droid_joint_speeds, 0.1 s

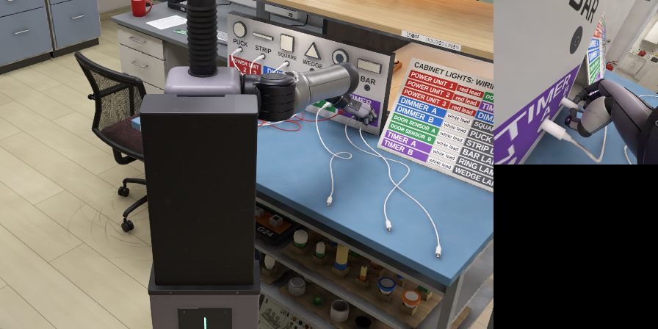R joints 82 49 65 58 52 84 -20, 537 -505 904, 32 -41 -85, -61 -78 14, 3, tips 13 28 90, 15 49 93, 6 38 52, -8 36 47. Torso joints 837. Base. Camera -1185 -74 1796, 85 -2 -52, -2 -100 1

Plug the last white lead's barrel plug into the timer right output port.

[0.00, 0.01, 0.00, 0.01, 0.00, 0.00, 0.00, 0.92, 0.001, -0.018, 0.000, -0.001, 0.018, -0.007, 0.000, 0.000, 0.000, 0.000, 0.000, 0.000, 0.000, 0.000, 0.000, 0.00]
